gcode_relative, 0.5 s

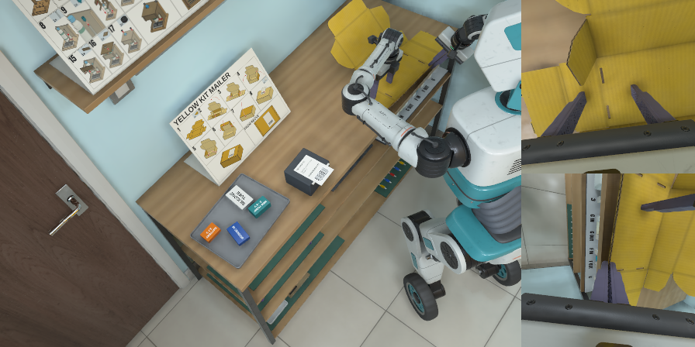R 549 -105 54, 41 19 -89, 81 38 45, 3. L 563 105 16, 9 4 -100, 42 -91 0, 92. Base. Camera -531 778 1400, 56 -6 -83, -34 -93 -15

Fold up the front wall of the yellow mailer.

T1 G91 G1 X-1.1 Y1.8 Z-0.1 A0.0 B0.0 C0.0 S0.3
T2 G91 G1 X22.5 Y-41.7 Z19.9
